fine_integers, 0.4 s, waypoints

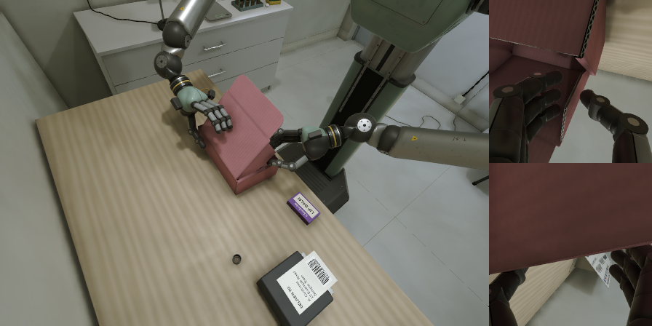R 640 -94 112, -1 90 -43, -36 40 84, 96, tips 0 -58 145, 23 56 147, 0 56 147, -23 56 147. L 544 61 117, 80 -45 -40, 41 89 -20, 21, tips 0 21 145, 23 -18 147, 0 -18 146, -23 -18 146. Base. Camera 880 279 625, -41 -39 -82, -78 62 10
63995,-9419,11172,-4754,24667,15533,9631,0,-5786,14503,2303,5618,14676,0,5615,14678,-2303,5609,14716,54441,6083,11718,2987,19878,-4740,2133,0,2057,14492,2303,-1788,14688,0,-1846,14629,-2303,-1811,14609,0,0,0

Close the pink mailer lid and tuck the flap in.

63977,-9412,11161,-4639,24706,15597,9550,0,-5656,14499,2303,5479,14675,0,5484,14675,-2303,5528,14713,53953,6040,12007,2987,19875,-4737,2063,0,1943,14458,2303,-1761,14696,0,-1892,14659,-2303,-1797,14614,5,-7,-4
